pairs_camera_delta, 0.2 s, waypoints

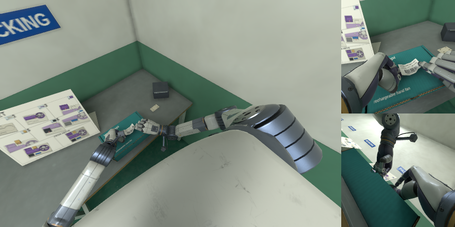R -206 80 697, -91 -13 40, -36 -26 -90, 0, tips 16 37 124, 16 57 125, 7 44 67, -10 42 59, -22 40 54. L -270 127 691, 31 19 93, 69 63 -36, 0, tips 21 -44 80, 19 -40 120, 6 -44 74, -10 -40 66, -22 -39 60. Base. Camera 1517, 0 -56 -83

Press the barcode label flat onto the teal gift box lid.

R: position x=+0 y=+0 z=+1 rotation rx=+0.2 ry=+0.4 rz=+0.4 thumb thumb_x=+0 thumb_y=+0 thumb_z=+0 index index_x=+0 index_y=+0 index_z=+0 middle middle_x=+0 middle_y=+0 middle_z=+0 ring ring_x=+0 ring_y=+0 ring_z=-1 little little_x=+0 little_y=+0 little_z=+0 | L: position x=+1 y=+2 z=-3 rotation rx=+0.2 ry=+0.2 rz=+0.4 thumb thumb_x=+0 thumb_y=+0 thumb_z=+0 index index_x=-1 index_y=+0 index_z=+0 middle middle_x=+0 middle_y=+0 middle_z=+0 ring ring_x=+0 ring_y=+0 ring_z=+1 little little_x=+0 little_y=+0 little_z=+1 | base forward=+0 left=-1 turn_left=+0.0
